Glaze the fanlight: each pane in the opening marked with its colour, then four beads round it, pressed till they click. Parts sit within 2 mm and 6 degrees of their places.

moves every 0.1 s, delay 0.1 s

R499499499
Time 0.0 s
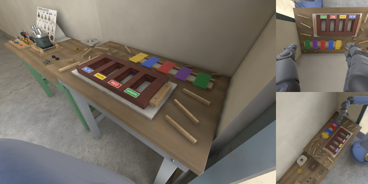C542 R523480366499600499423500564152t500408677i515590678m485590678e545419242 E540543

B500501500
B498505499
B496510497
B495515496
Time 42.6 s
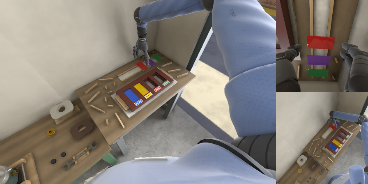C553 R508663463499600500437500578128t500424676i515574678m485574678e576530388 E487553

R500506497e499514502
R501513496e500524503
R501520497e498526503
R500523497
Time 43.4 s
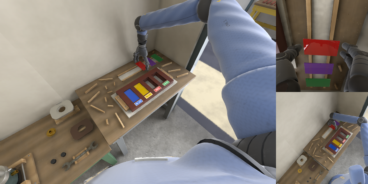C553 R509677462499600500437500578128t500424676i515574678m485574678e577541389 E487553

R500501498
hold
hold
R499498499500500499500
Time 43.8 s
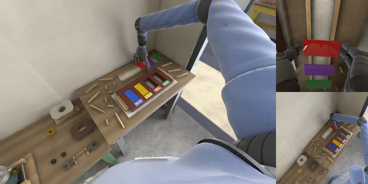C553 R509678462499600500437500578128t500424676i515574678m485574678e577542389 E487553

hold
hold
hold
hold
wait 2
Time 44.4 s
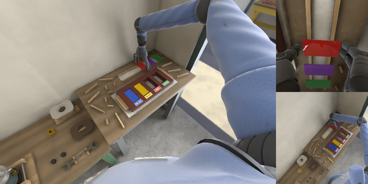C553 R509678462500600500437500578128t500424676i515574678m485574678e576542389 E487553

R500498498
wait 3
Rt500507500i500492500m500492500
Ri500489500m500489500
hold
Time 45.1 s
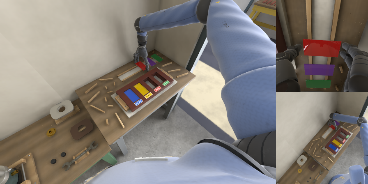C553 R509678462500600500437500578125t500425676i515573678m485573678e576542389 E487553

Rt500500501i500501500m500496500
Rt500501501i500500501m500500501
Rt500505501i500498500m500498500
Rt500507501i500494500m500496500
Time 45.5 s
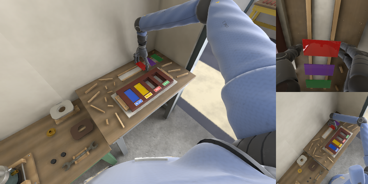C553 R509678462500600500437500578117t500428677i515568678m485566678e576542389 E487553

hold
R499495499t500508500i500493500m500493500
R499488499
R500478498
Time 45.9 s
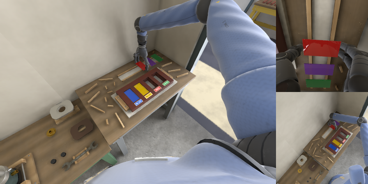C553 R509677462500600500437500578114t500429677i515566678m485565678e576542389 E487553

R500468496t500508501e505483498
R502464487501500501500e514478496
R504467473502500502500
R509477457503500502500
